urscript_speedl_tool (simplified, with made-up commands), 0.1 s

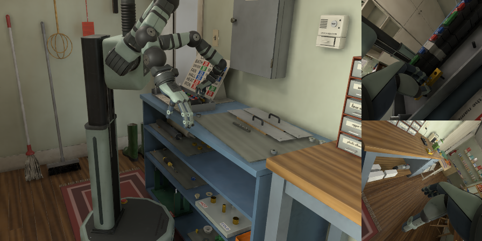R -1 318 904, 0 100 0, 70 0 -71, 81, tips 13 -10 103, 18 89 104, 3 90 105, -11 90 102. L 125 514 1880, -7 100 5, 92 5 40, 9, tips 12 -25 105, 20 -47 105, 6 -47 105, -8 -36 47. Base. Camera 566, 0 33 94, 100 -1 0

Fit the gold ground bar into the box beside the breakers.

right: speedl(in_tool([0.000, 0.000, 0.000, 0.00, 0.00, 0.00]), a=5)
right: rq_move(0)
right: set_thumb([0.000, 0.000, 0.000])
right: set_index([0.000, 0.000, 0.000])
right: set_middle([0.000, 0.000, 0.000])
right: set_ring([0.000, 0.000, 0.000])
left: speedl(in_tool([-0.002, -0.003, 0.008, 0.00, 0.00, 0.00]), a=5)
left: rq_move(253)
left: set_thumb([0.000, 0.000, 0.000])
left: set_index([0.000, 0.000, 0.000])
left: set_middle([0.000, 0.000, 0.000])
left: set_ring([0.000, 0.000, 0.000])
set_base([0.000, 0.000, 0.00])
